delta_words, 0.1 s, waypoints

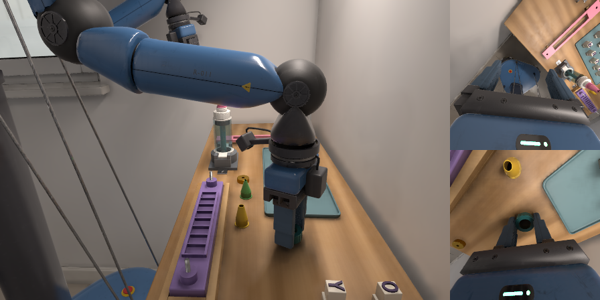R 90 293 383, 0 100 0, 55 0 84, 36. L -108 94 940, 19 98 0, 52 -10 -85, 94. Base. Camera 312, -2 37 93, 100 5 0

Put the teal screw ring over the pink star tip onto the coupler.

R left 6 up 24 away 17 ccw 6 close 4 L right 0 B500500500
